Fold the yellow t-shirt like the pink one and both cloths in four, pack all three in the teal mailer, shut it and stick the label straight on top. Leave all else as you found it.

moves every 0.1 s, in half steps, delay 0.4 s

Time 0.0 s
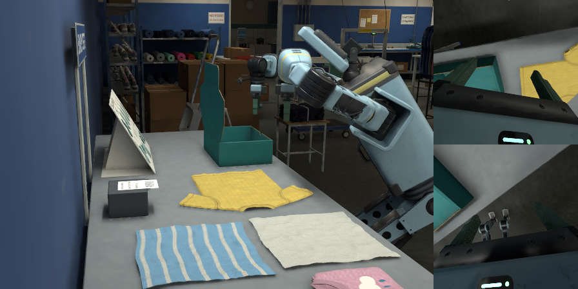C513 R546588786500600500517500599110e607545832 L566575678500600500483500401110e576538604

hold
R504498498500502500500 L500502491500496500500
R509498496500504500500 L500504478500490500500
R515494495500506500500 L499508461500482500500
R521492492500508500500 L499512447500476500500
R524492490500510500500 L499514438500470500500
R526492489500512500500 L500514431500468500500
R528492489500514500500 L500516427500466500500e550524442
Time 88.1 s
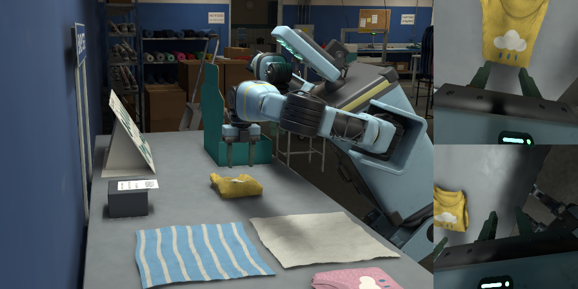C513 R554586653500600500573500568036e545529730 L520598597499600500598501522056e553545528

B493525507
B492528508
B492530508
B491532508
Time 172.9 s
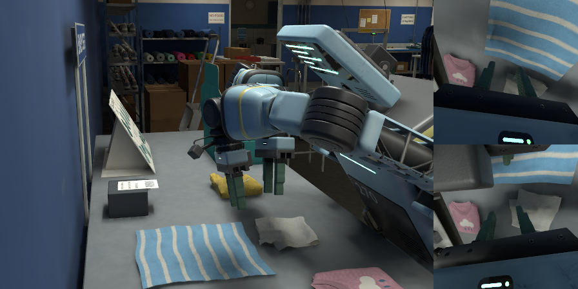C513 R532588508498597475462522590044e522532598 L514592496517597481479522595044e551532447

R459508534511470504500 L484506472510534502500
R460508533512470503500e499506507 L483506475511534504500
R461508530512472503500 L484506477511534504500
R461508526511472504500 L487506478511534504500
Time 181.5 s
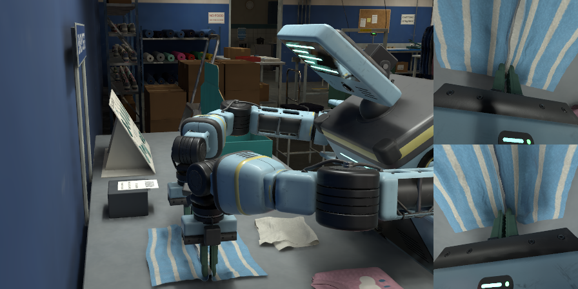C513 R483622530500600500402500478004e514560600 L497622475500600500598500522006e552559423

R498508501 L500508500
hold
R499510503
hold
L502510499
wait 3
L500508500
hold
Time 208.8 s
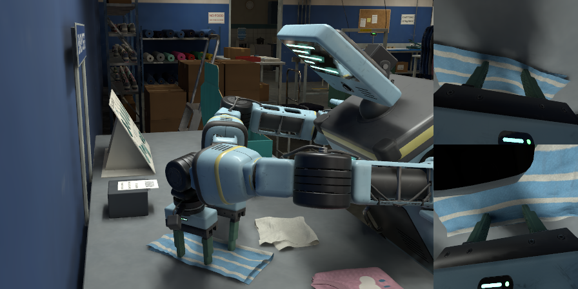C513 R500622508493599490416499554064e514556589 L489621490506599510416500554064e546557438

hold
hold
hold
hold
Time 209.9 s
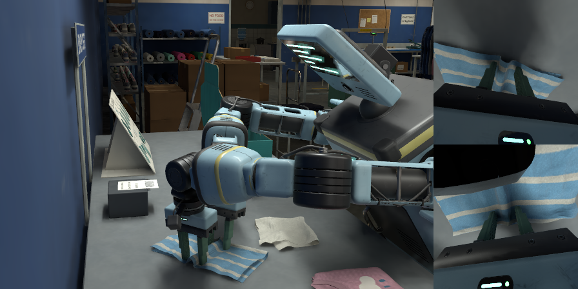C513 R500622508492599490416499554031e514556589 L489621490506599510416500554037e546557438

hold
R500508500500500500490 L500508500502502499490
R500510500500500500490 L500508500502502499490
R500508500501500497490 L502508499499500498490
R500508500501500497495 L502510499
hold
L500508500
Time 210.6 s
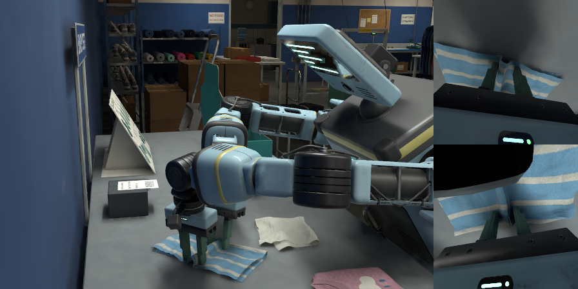C513 R500622508492599489416499554031e514556589 L489621490506599510416500554027e546557438

hold
hold
R502510499500500500491 L500508500500500500492
R502508499500500500491 L500508500500500500492
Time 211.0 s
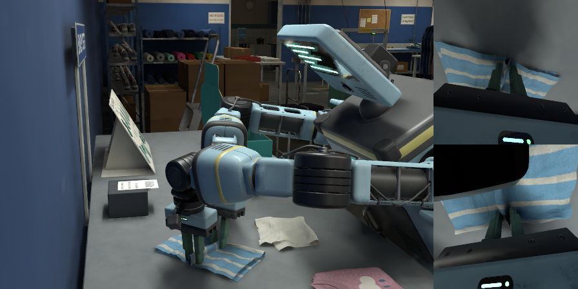C513 R500622508493599490416500554017e514556589 L489622490506599510416500554017e545557439

L500508500502500499492
hold
R500510500
hold
R500508500 L501510497499500498495
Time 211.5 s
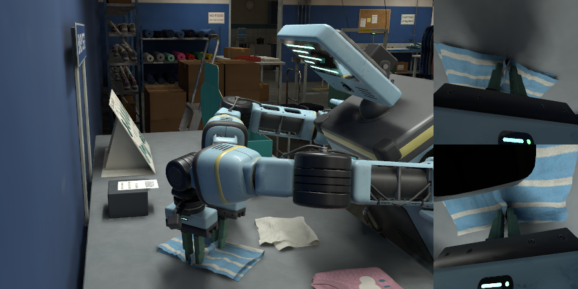C513 R500622508492599490416499554008e514556589 L489622490506599510416500554017e546557439

hold
hold
L500508500
R500510500
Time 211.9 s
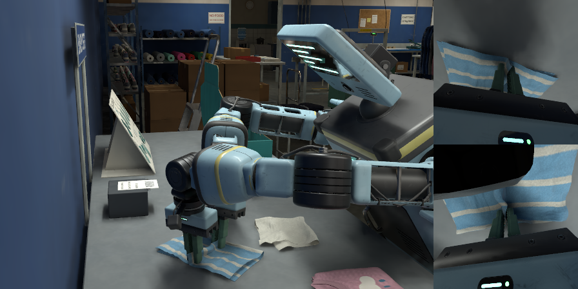C513 R500622508492599490416499554008e514556589 L489621490506599510416500554004e546557438

hold
hold
R500508500 L499510498
hold
hold
hold
R500510500 L500508500
hold
hold
R500508500
hold
L499510498
hold
hold
R500510500 L500508500
hold
hold
hold
R500508500
hold
L499510498
hold
hold
R500510500 L500508500
hold
hold
R500508500
hold
hold
hold
L499510498
hold
R500510500
L500508500
hold
hold
R500508500
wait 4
L499510498
R500510500
hold
hold
R500502500 L500502500
R501492502 L500492500
R498480501499498498495 L499480498
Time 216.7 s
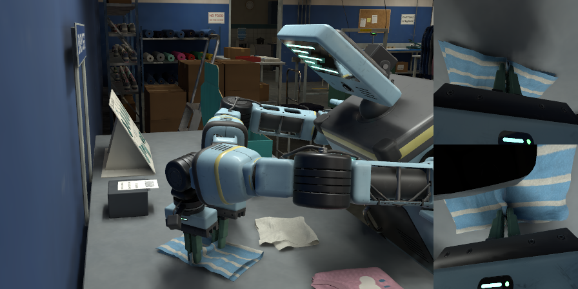C513 R500622508492599490416499554008e514556589 L489622490507599510416500554004e545557439

R498470501 L499468498
R501464502 L500462500
R500460500502500499500 L500462500501500502500
R498458501 L500460500
R500460500501500502500 L502460499
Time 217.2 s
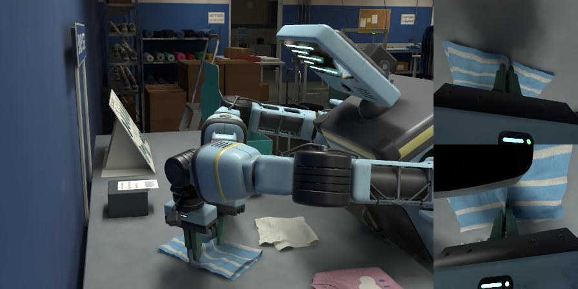C513 R500619508493599489416500554004e514556589 L489619490507599510416500554004e546556438

R500460500502500504500e506472499 L500460500501500502500
R500460500e507470496 L500460500
R500460500503500501500 L500460500503500501500
R498460501504502503500 L498460501504500503500
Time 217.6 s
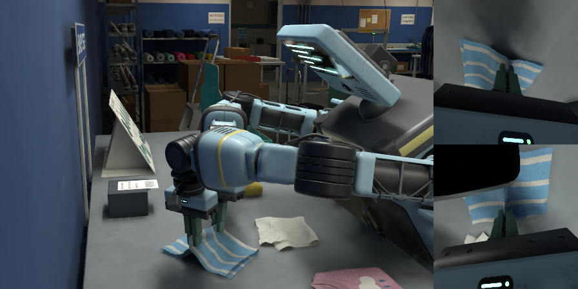C513 R500610508494599490416500554004e514552590 L489610490506599511416499554004e547552438

R492460502503502505500 L492460502503498505500
R487462504504500507500 L487462504504498507500
R479466508506500508500 L478466511506498508500
R472472511506502508500 L471474514506500508500
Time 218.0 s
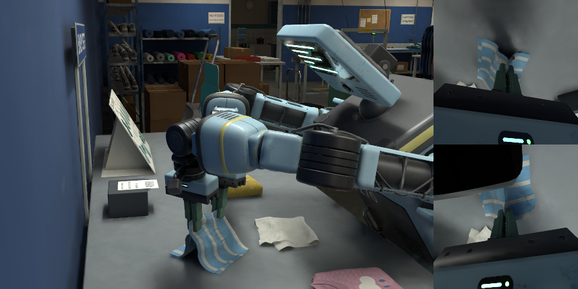C513 R500601508492599491416498554004e516546589 L489601490505599512416497554004e548548438

R465482515507502510500 L465482515505500511500
R460490518505502511500 L461490517505498511500
R463496516505500511500 L463496516507498510500
R467498514506500508500 L467498514506498508500
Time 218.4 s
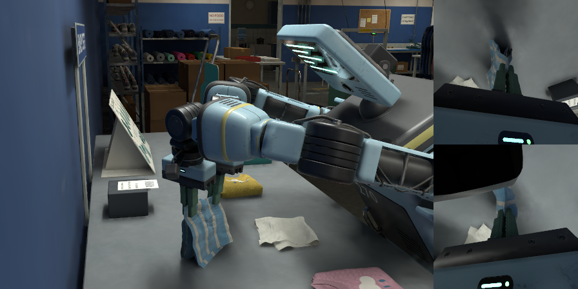C513 R497593509487599495417492554004e517542588 L485593492499599516416491553004e548545438

R474500511505502506500e504492498 L474498511504500507500
R481500507 L482500509503500505500
R489500505501500502500 L490500503
hold
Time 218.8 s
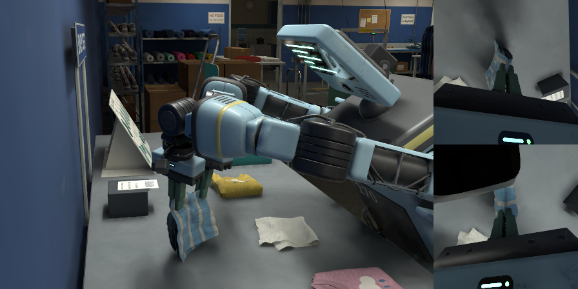C513 R489591513479598499418483555004e518540588 L477591495492598520416483551004e547545443

L498500501
hold
hold
hold
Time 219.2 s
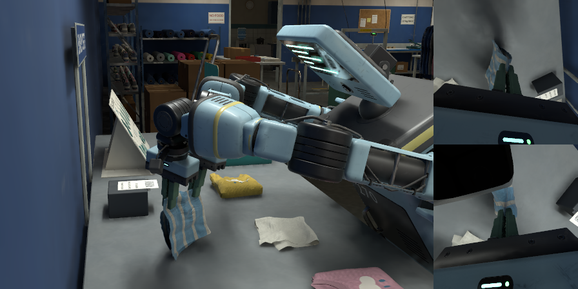C513 R485591514477597501419480555004e518540588 L474591496489597522416480551004e546546446

hold
hold
hold
hold
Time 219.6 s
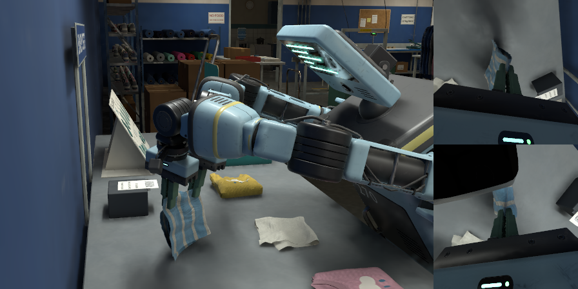C513 R485591514477597501419480555004e518540588 L474591496489597521416480551004e546546446

hold
hold
hold
hold
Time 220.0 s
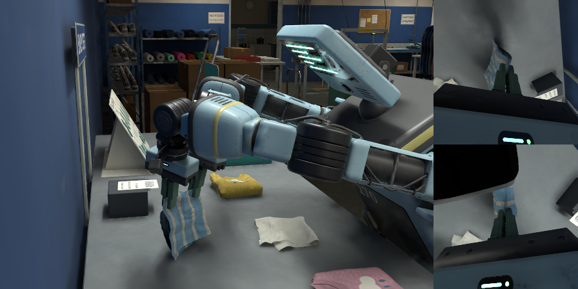C513 R485591514477597501419480555004e518540588 L474591496489597521416480551004e546546446

hold
hold
hold
hold
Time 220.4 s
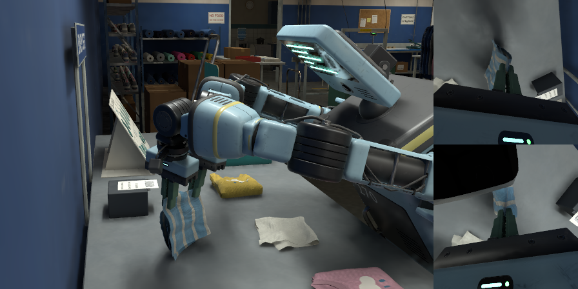C513 R485591514477597501419480555004e518540588 L474591496489597521416480551004e546546446

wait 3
Re493518499
Re489530501
R499502498501500502500e491528500 L502502499
R506504495502500504500e497508495 L507506496501500502500
R513508491503502505500e503492492 L512510492503500505500
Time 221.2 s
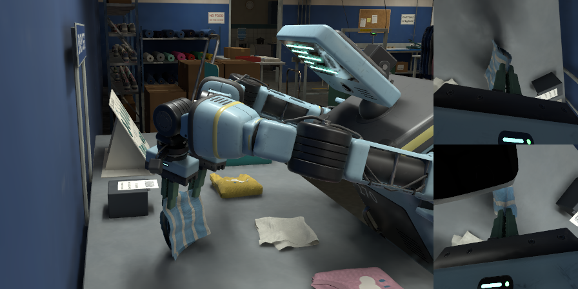C513 R485591514477597501419480555004e518540588 L474591496489597521416480551004e546546446

R521512488504502507500e504490489 L518514487504498507500
R524516486504502509500 L524516486505498506500
R527518482504502509500 L530518483506500508500
R531520481504502509500 L531520481507500510500
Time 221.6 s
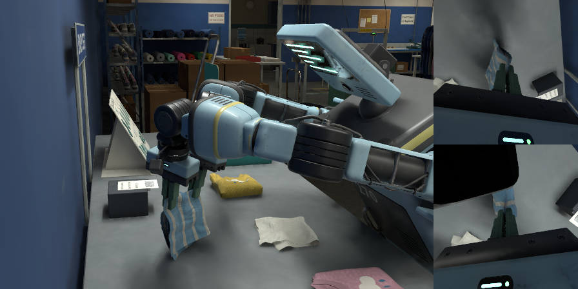C513 R486592514476597502419479554004e516544588 L474592496489597521416479551004e546546445

R532520480507500510500 L531522478507498510500
R534520479507500510500 L532522480507498510500
R532522480507502510500 L532522480507498510500
R531522481507502510500 L531522481507500510500e530504452
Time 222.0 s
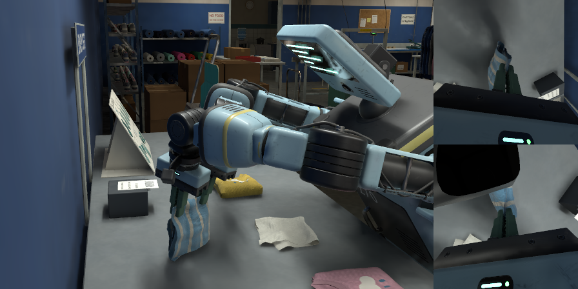C513 R490595511470595505421473555004e517543585 L479595493483595524417473549004e550547433

R529524481508502512500 L529522481507500510500
R529524481506502513500 L529522481507498510500
R529526481506502513500 L529526481508498512500
R529526481508502512500 L529528481508498512500
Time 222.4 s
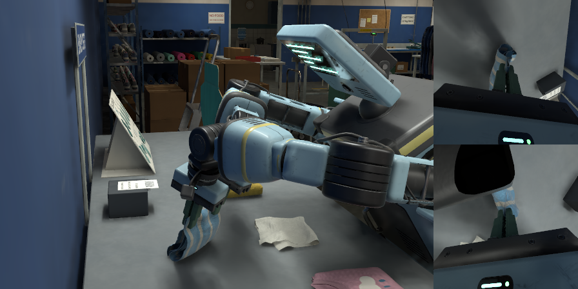C513 R498600506463592510424464554004e517543578 L486600489475592529419464546004e556548420

R527528482508502512500e513500454 L529528481508500512500
R527528482507502510500 L527528482507500510500
R526528485507500510500 L525530483507498510500
R524530486507500510500 L524530486507498510500
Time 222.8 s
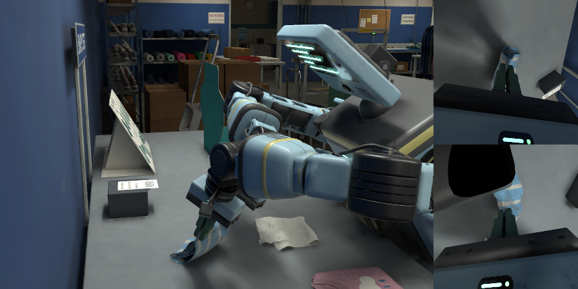C513 R504605502455588515429454553004e519543569 L493605485467588533422455543004e563550410

R522530487507502510500 L522528487507500510500
R521526488506502508500 L519526489506500508500
R515520490504500507500 L513522491504498507500
R508516494503500505500 L511516495503500505500
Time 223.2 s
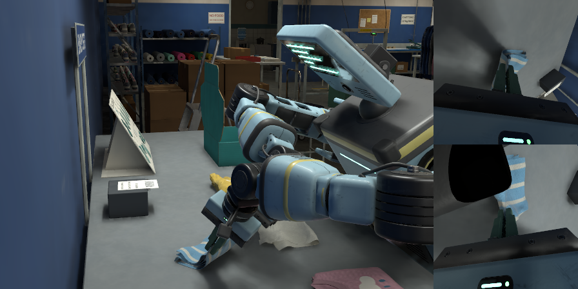C513 R510611498448583521433446551004e521544559 L499611481460583538426446540004e570555402

R505508497
R502502499
R500500500
hold
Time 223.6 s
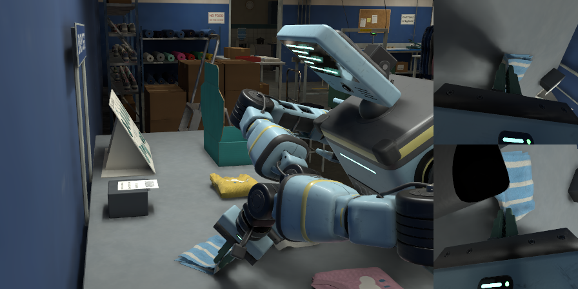C513 R514617496443578524438439549004e524547552 L503617478454579541429440537004e575560397

R500500500500500500527 L500500500500498500526
hold
L500500500
hold
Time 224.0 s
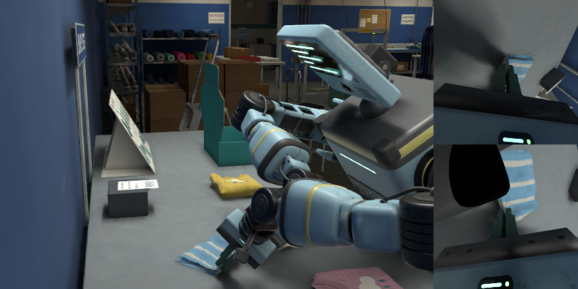C513 R514618495442578525438438549004e524548550 L503618478454578541430439537004e576561396

hold
hold
R502498499
R510492493499500498500 L501498497
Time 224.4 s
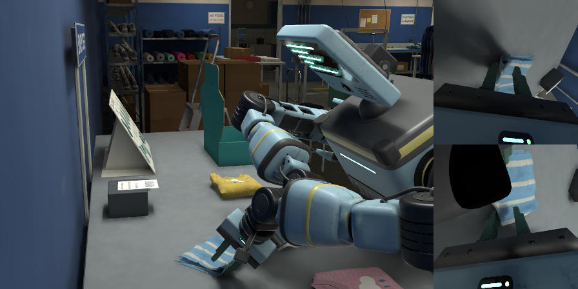C513 R514618495442578525438438549031e524548550 L503618478453578541429439536030e576560396

R518482487497500495500 L502494495
R524470486496500493500 L504492494
R526460489496502491500e500492504 L505490493499500498500
R526450494494504483500e494490519 L507490492
R523444502493506477500e495474527 L509488491499500498500
R521438506492508475500e497466530 L510488493499500498500
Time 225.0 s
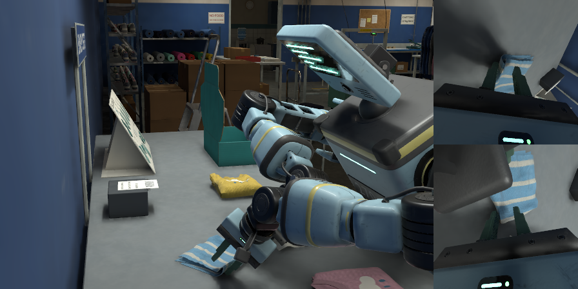C513 R517615493444580524437441550031e525547550 L504617477453578541429439536030e577560396

R521440506491508473500 L510488493499500498500
R521456507487510473500 L511488495498500496500
R520472514483512475500 L512488497
R519484533478514477500 L511488499497500499500
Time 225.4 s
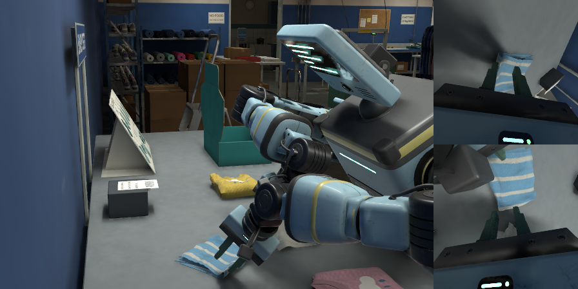C513 R523604493456587521431452555031e524544553 L505615475454579541429440537030e579559395

R515490548475516481500 L512490501496500502500
R510494557477516485500 L511490504495500504500
R508496561480514486500e483512593 L513490505495500504500e504486500
R506498562482512486500 L512490503497500504500
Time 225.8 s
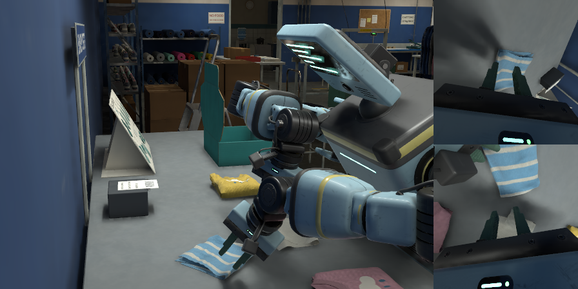C513 R527595495476596513428473564031e522541561 L508612474456580540428442537030e581557394

R505496564483512488500 L513492505497500504500
R504498563483512488500 L515494504497500504500
R506498562480514487500 L515492504497500504500
R507498564480514486500 L514492502497500504500
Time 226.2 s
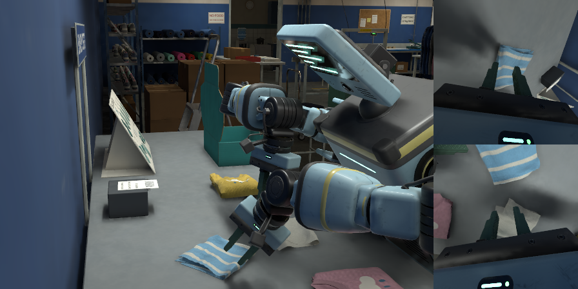C513 R530594508488599498434493575031e516545580 L511610475454580537429441539030e582556394

R508500563479514484500 L512494503495500504500
R511506559477516485500e530534608 L513494505496500506500
R514512556474516484500e540536609 L514496506
R515520553475516481500 L516500505497500504500
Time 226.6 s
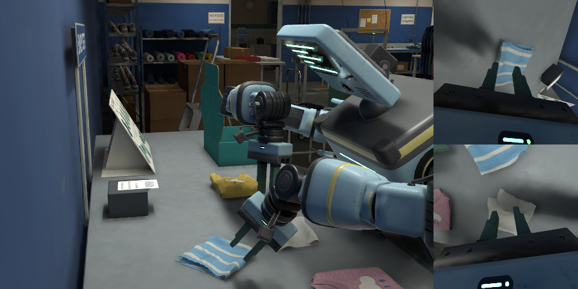C513 R531593521496599484442511581031e516550602 L514608476451580536431440540030e583554393

R514528551476516483500 L514502506
R513534549476516483500 L512506507
R513536545477514485500 L511510508
R512536539480514486500 L508512507
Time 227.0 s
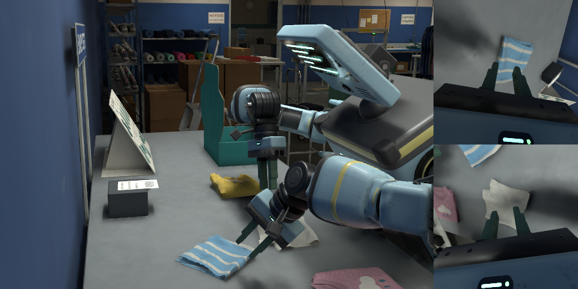C513 R534595534505594466454532583031e523557625 L517607477448579534433438541030e584554393

R511534532482512486500 L507510505
R508528525486508489500 L504508505
R504520518490506494500 L504506505
R503510510 L501504502e497492504
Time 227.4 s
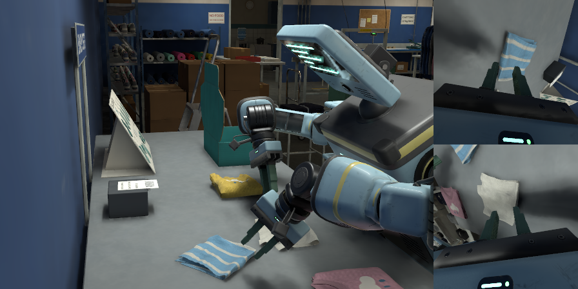C513 R536602545511585449469552580031e537568646 L519608478448578533434438542030e584555393

R502504504499502498500 L500502500e499490503
Le500498500
hold
hold
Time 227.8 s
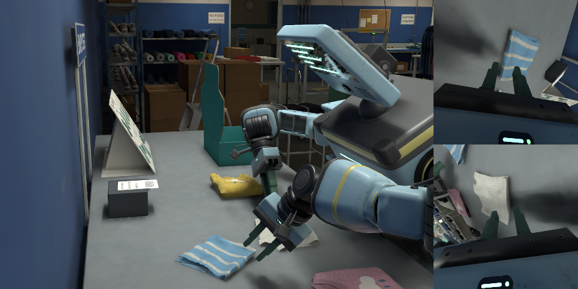C513 R538608550513579440477561576031e549572657 L521610479448579533434438542030e583556393

R501504497 L498504501
R505508496501502497500 L496508500
R505514493502504495500 L492512502500502500500
R506516490501506493500 L491514504
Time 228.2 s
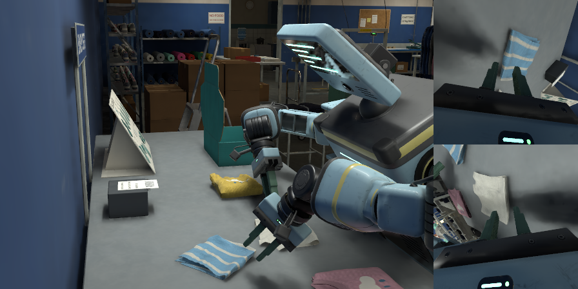C513 R538608550513579440478562576031e550571657 L520610479448579533434438542030e583555393

R505518488501506493500 L489516505500502500500
R507520488501506493500 L488518508
R506520486502506490500 L486516507498502501500
R507520483502508490500 L486516507
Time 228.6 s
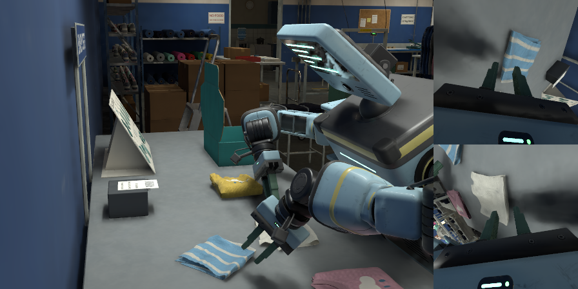C513 R539610549514579440481561577031e549572657 L519612479448579533434438542030e582556393

R505518482501508493500 L487516509500502500500
R505518482502504495500 L487514509
R504514480500502496500 L485510510
R502510477 L483506511
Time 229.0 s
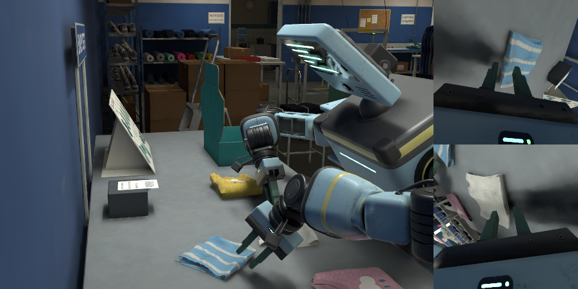C513 R540615546517579440489562578031e547574655 L516616481448579534435438544030e579558395

R502506477 L483502511e484494512
R503502479e479496484 L483504511
R501500484e483496484 L485504510
R501500488 L488502508
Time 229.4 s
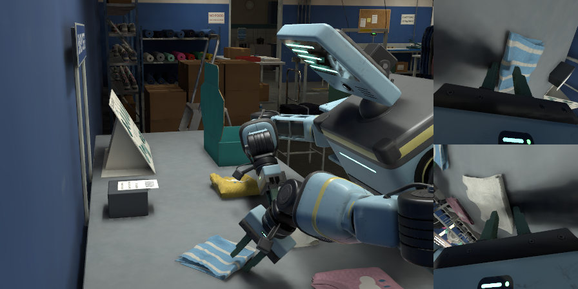C513 R541618541518578440494562579031e543577651 L513618483449579534435438544030e576559397

R499500494
L495502503
hold
hold
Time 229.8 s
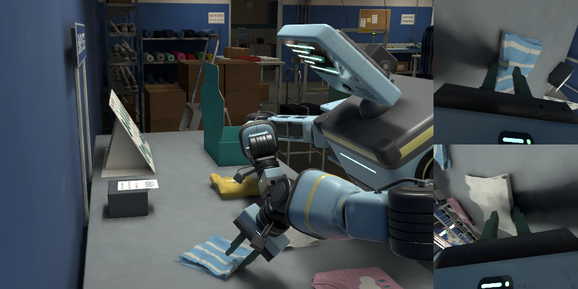C513 R542619537518578440494561579031e538577647 L511618485449579534435439544030e573558399

hold
R499504498500500500487 L496506502500500500487
R500508496 L495508503
R500508496
L498502501
hold
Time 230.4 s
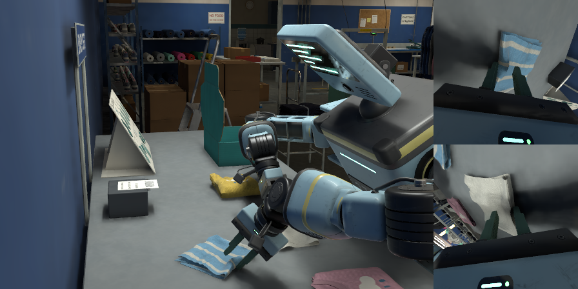C513 R542619537518578440494562579031e538577646 L510618485449579534435439544030e572558400

hold
R500504500500500500491 L500504500500500500492
R500506500500500500491 L500508500500500500492
R500506500500500500491 L500508500500500500493
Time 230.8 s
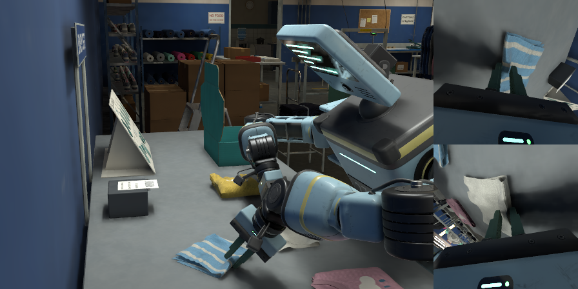C513 R542620536518578440494561579018e537578646 L509619486449579534435439544017e572559400

R500502500500500500495
L498502501500500500495
hold
hold
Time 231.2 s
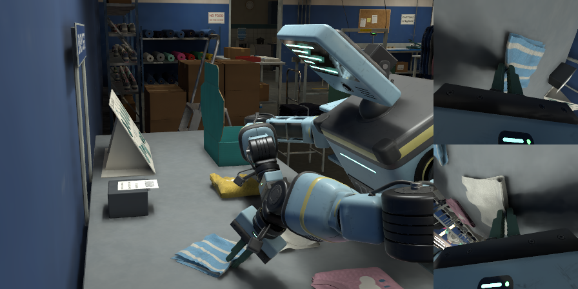C513 R542621536518578440494561579007e537578646 L509620486449579534435439544007e571560400

hold
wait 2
R499494498503500501500 L498494501498500496500
R499486498505500502500 L496482502496500493500
R499478498508500503500 L495470503493500490500
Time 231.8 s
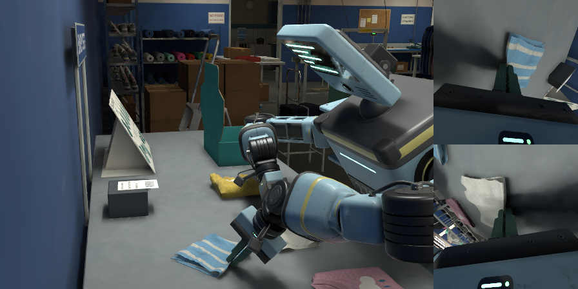C513 R542621536518578440494562579002e537578646 L509620486449579534435438544003e572560400

R500472496510500502500 L493458504492500488500e486456522
R502466495512500503500 L492452506491500487500
R501464493512498503500 L488450508490500485500
R500462491512498503500 L486448507488502484500
